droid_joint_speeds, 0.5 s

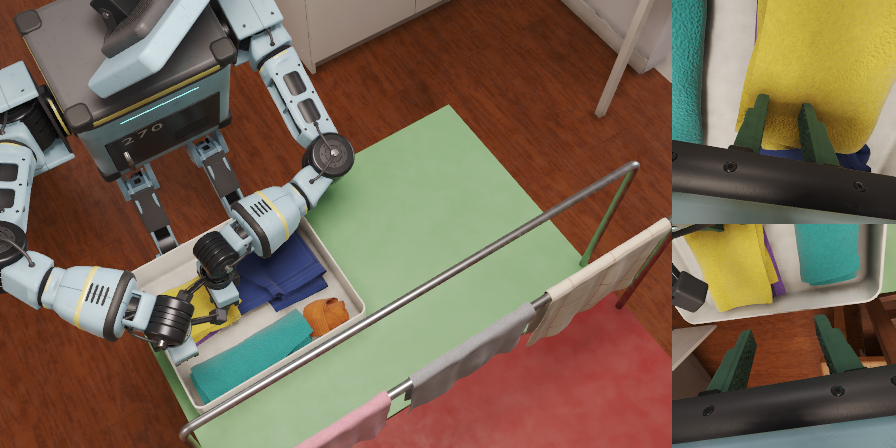R joints 127 26 -113 77 115 -90 -44, 532 -186 983, -25 -6 -97, 97 -1 -25, 59. L joints 87 6 -84 89 66 -82 -10, 435 -78 834, 1 -17 -98, -100 0 -1, 31. Torso joints 443. Base. Camera 1169 -129 2372, -44 21 -87, 50 86 -4

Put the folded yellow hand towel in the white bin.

[0.00, 0.00, 0.00, 0.00, 0.00, 0.00, 0.00, 0.47, 0.00, 0.05, 0.01, 0.03, 0.02, -0.01, -0.02, 0.72, 0.000, 0.000, 0.000, 0.000]
